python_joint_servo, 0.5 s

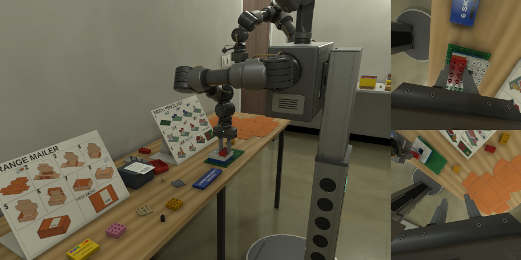R joints 138 35 -116 125 -70 33 126, 419 -239 401, 0 0 -100, 79 -62 0, 39. L joints 85 2 -115 113 -69 -14 108, 367 45 71, 0 0 -100, 100 -2 0, 30. Torso joints 764. Base. Camera -220 1250 633, 50 -80 -32, -85 -52 -3
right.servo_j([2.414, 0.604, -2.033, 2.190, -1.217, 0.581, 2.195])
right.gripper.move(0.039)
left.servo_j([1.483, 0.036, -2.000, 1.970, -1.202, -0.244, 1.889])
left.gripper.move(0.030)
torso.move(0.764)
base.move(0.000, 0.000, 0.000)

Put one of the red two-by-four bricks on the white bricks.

right.servo_j([2.411, 0.602, -2.036, 2.183, -1.217, 0.581, 2.188])
left.servo_j([1.450, 0.037, -2.017, 1.934, -1.187, -0.267, 1.854])
left.gripper.move(0.000)
